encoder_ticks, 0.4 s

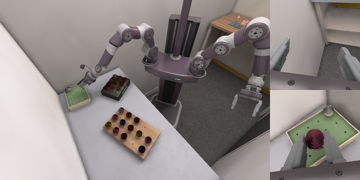R joints 34 16 46 77 -109 26 -50, 474 -578 181, 35 -73 -58, -90 -43 -1, 34. L joints 77 30 -4 130 77 50 3, 303 483 176, 75 -8 -65, -40 -85 -35, 94. Torso joints 671. Base. Camera 929 93 904, -57 -29 -77, -39 92 -5
2436,2226,2573,2922,811,2341,1479,34,2919,2394,2005,3529,2928,2620,2080,94,671,0,0,2048

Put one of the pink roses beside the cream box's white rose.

2534,2417,2465,2792,873,2318,1391,33,2918,2394,2005,3529,2929,2619,2079,94,671,0,0,2048
